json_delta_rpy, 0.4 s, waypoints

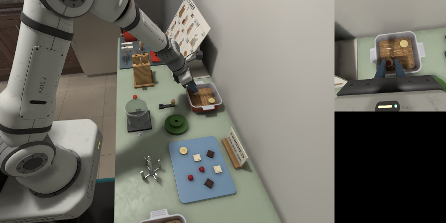R 581 322 76, 52 3 -86, 5 -100 0, 24. Camera 416 -259 626, 5 63 -77, 100 -8 -1

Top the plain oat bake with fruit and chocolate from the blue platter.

{"arm": {"position": {"x": -43.5, "y": -135.0, "z": 12.0}, "rotation": {"roll": 0.2, "pitch": 1.3, "yaw": -25.9}, "grip": 0.34}}
